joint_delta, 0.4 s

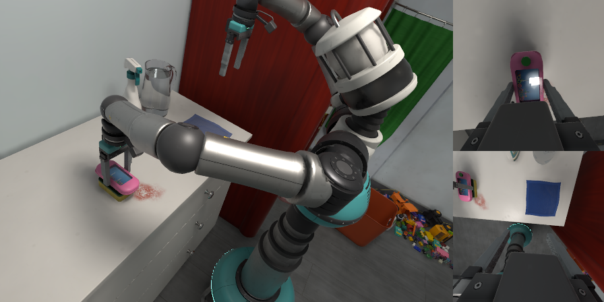R joints 124 28 -96 82 -62 104 -125, 412 -96 353, 0 0 -100, 0 -100 0, 80. L joints 97 35 -120 63 108 -70 21, 517 250 60, -1 0 -100, -5 -100 0, 61. Torso joints 192. Camera 80 648 694, 26 -73 -63, -83 -50 24

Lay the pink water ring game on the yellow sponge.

L488498501494497508499492
